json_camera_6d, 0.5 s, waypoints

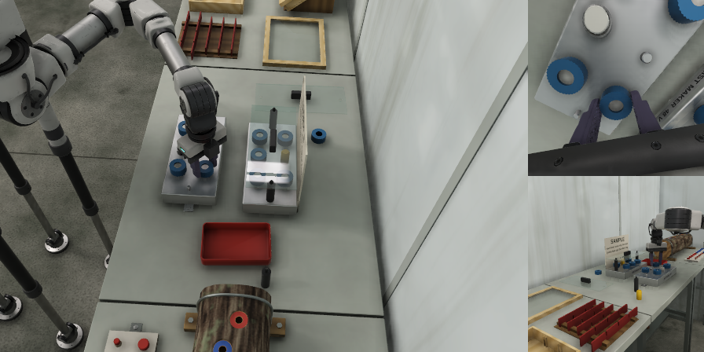R -147 -23 1164, -4 62 78, 72 -53 45, 41. Base. Camera 968, 4 -62 -78
{"arm": {"position": [-0.147, -0.023, 1.164], "rotation": [-0.692, -0.581, 0.429, 0.721, -0.527, 0.449], "gripper": 0.041}, "base": [0.000, 0.000, 0.000]}

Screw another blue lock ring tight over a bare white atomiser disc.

{"arm": {"position": [-0.147, -0.023, 1.164], "rotation": [-0.822, -0.465, 0.330, 0.569, -0.633, 0.526], "gripper": 0.056}, "base": [0.000, 0.000, 0.000]}
